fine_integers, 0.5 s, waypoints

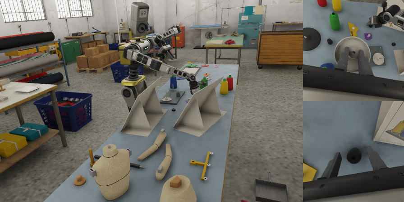R 634 -210 24, 37 3 -93, 6 -100 0, 60. L 348 16 322, 65 -18 -74, -27 -96 0, 21. Base. Camera 880 -1897 712, -34 86 -37, 94 34 -6
63376,-21005,2400,-30675,-898,-5965,6044,34778,1578,32227,28159,-3881,10847,2143,0,0,0

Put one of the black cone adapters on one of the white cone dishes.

63354,-21024,2390,-30681,-890,-5966,2270,34793,1584,32206,28159,-3879,10845,0,3,-1,1
